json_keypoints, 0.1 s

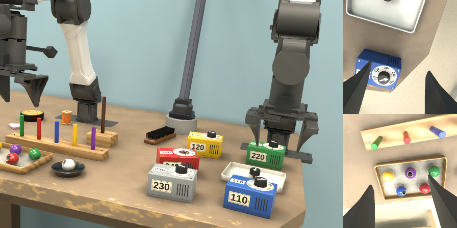R 398 -298 127, 4 -2 -100, -3 100 -2, 75. L 399 297 120, -2 0 -100, 1 100 0, 75. Camera 1200 283 348, -94 -25 -23, -28 96 9
{"right": {"points": [392.9, -296.0, 247.2, 399.3, -345.4, 128.1, 396.7, -250.5, 126.4]}, "left": {"points": [400.9, 297.0, 240.1, 399.4, 344.2, 119.9, 398.0, 249.2, 120.2]}}

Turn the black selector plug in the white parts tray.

{"left": {"points": [400.9, 297.0, 240.1, 399.3, 336.6, 120.0, 398.1, 256.7, 120.2]}}
